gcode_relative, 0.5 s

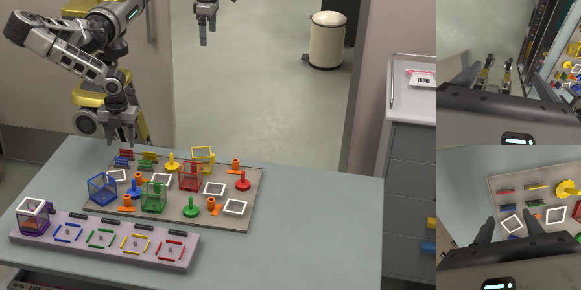R 225 -449 103, 0 0 -100, 99 11 0, 60. L 400 -53 307, 0 0 -100, 0 -100 0, 110. Base. Camera 895 -1863 1123, -21 80 -56, 97 25 0

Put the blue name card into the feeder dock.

T1 G91 G1 X-0.9 Y-4.6 Z-22.6 A0.4 B0.1 C-3.5 S60.0
